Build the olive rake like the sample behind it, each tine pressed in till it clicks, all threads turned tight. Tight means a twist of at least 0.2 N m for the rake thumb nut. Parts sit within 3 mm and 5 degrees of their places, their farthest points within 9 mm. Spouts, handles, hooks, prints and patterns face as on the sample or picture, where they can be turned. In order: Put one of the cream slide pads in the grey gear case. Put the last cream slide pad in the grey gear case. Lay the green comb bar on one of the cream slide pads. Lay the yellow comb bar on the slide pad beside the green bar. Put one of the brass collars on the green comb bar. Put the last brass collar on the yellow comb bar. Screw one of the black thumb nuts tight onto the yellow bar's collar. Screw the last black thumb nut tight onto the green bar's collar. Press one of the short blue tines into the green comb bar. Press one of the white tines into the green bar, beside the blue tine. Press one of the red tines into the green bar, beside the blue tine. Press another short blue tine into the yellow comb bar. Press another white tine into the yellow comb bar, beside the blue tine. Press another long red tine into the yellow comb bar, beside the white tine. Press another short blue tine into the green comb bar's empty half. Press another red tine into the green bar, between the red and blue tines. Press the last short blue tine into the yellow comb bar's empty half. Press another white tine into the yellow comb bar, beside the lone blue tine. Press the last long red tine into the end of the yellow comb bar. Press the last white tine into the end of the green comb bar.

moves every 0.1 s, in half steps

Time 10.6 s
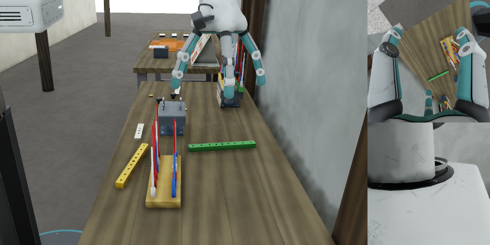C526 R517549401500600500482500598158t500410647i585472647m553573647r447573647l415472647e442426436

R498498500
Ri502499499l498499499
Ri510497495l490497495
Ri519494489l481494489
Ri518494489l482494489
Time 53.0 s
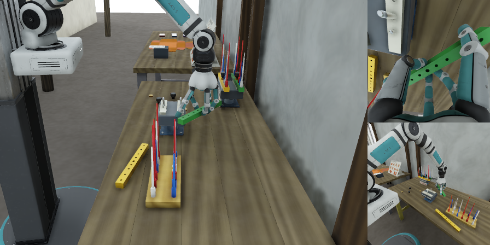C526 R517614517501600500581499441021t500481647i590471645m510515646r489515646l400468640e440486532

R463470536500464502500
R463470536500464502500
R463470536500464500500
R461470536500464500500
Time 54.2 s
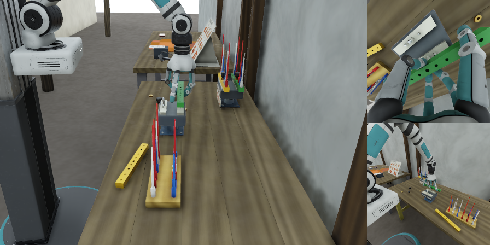C526 R498604535500600500600500501021t500480647i589471645m510515647r489515646l400468640e426470541

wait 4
R500500498m497487494r503488494
hold
hold
hold
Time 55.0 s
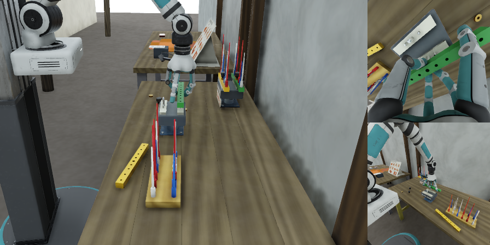C526 R499604535500600500600500500021t500480647i589471645m510515647r489515646l400468640e426470541

R498500500500498500500
R498504502
R498508502
R498510500
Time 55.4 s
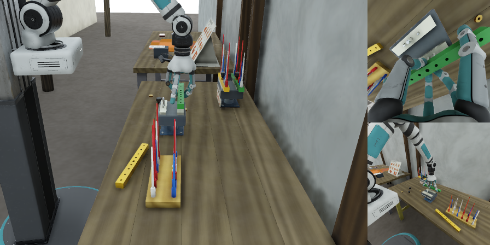C526 R499605536500600500600500501021t500480647i589471645m510515647r489515646l400468640e427471541

R498510498
R498508498
hold
hold
hold
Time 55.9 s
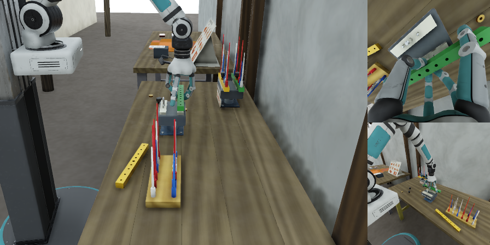C526 R498608536500600500600500501021t500480647i589471645m510515647r489515646l400468640e428472541

R498508500
R498516500
R500520498t500516491m498487494r502488494
R500522498
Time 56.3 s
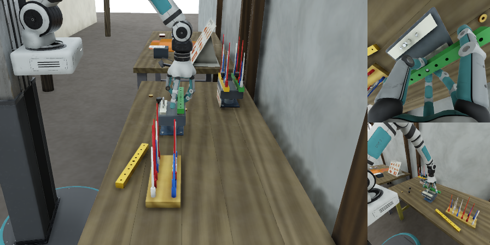C526 R499611536500600500600500501021t500480647i589471645m511515647r489515646l400468640e430473541

R498520498
R498518500
R498510500
hold
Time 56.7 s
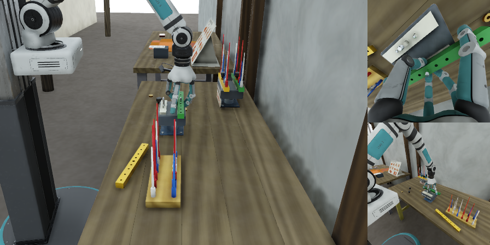C526 R499615536500600500600500501021t500480647i589471645m511515647r489515646l400468640e432475541

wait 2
Rt500508496m499493497r501494497
R498498498t500499500m500499500r500499500
Rm500501500r500501500
Rm501501500r499501500
